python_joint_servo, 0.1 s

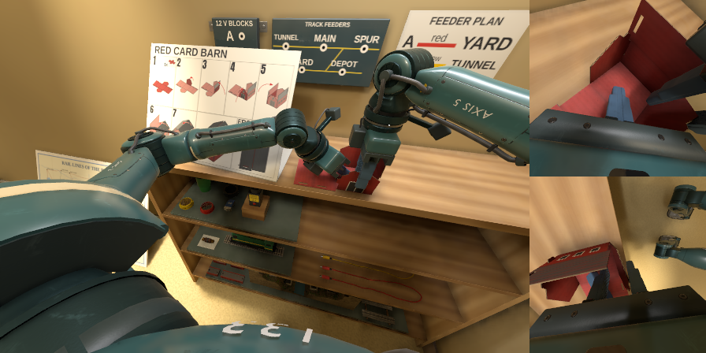R joints 98 -4 -84 61 -86 99 -45, 497 70 51, 0 0 -100, -94 -34 0, 31. L joints 68 50 -65 112 64 -56 29, 543 114 17, 57 -49 -66, -57 -82 11, 0. Torso joints 213. Base. Camera 99 49 331, 63 44 -64, 57 -82 0
right.servo_j([1.710, -0.062, -1.467, 1.061, -1.493, 1.724, -0.778])
right.gripper.move(0.031)
left.servo_j([1.186, 0.869, -1.142, 1.951, 1.115, -0.970, 0.513])
left.gripper.move(0.000)
torso.move(0.213)
base.move(0.000, 0.000, 0.000)

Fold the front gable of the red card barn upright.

right.servo_j([1.694, -0.060, -1.476, 1.067, -1.503, 1.710, -0.777])
right.gripper.move(0.020)
left.servo_j([1.184, 0.866, -1.148, 1.944, 1.118, -0.975, 0.509])
